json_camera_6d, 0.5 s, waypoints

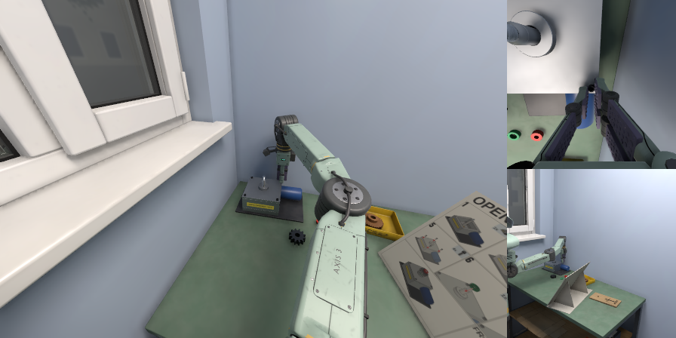R 126 41 779, 2 83 56, 20 -55 81, 8. Base. Camera 536, 0 -86 -51
{"arm": {"position": [0.126, 0.041, 0.779], "rotation": [-0.980, -0.093, 0.179, 0.200, -0.549, 0.811], "gripper": 0.008}, "base": [0.000, 0.000, 0.000]}

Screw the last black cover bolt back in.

{"arm": {"position": [0.123, 0.044, 0.776], "rotation": [-0.577, -0.442, 0.687, 0.816, -0.333, 0.472], "gripper": 0.016}, "base": [0.000, 0.000, 0.000]}
